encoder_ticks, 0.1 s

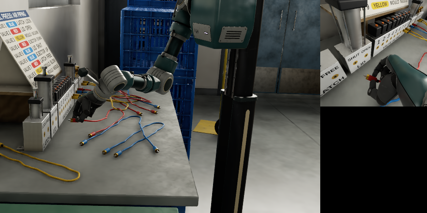R joints 20 0 -39 88 -29 -99 125, 557 -33 55, 47 12 -87, 12 -99 -8, 2, tips 17 34 107, 19 56 109, 6 45 63, -10 43 56, -22 42 51. Torso joints 761. Base. Camera 759 1225 492, -37 -89 -28, -93 37 5
2281,2051,1608,3052,1713,921,3471,2,17,34,107,19,56,109,6,45,63,-10,43,56,-22,42,51,761,0,0,2048

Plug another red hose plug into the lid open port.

2357,2029,1625,2949,1726,785,3571,0,21,57,89,26,30,85,6,45,63,-10,43,56,-21,42,51,761,0,0,2048
